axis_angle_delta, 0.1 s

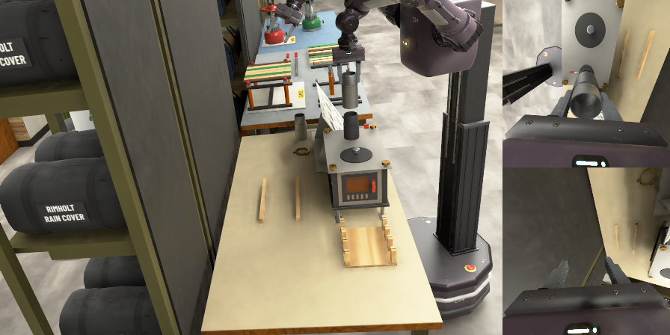R 572 -325 567, 63 23 -74, -75 43 -50, 70. L 399 45 452, 0 0 -100, 97 -25 0, 52. Base. Camera 980 1650 1061, -9 -87 -48, -97 18 -14

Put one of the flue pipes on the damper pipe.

right position: 0.0 -0.1 0.0
left position: 0.0 -0.2 -1.3; gripper: 4.2
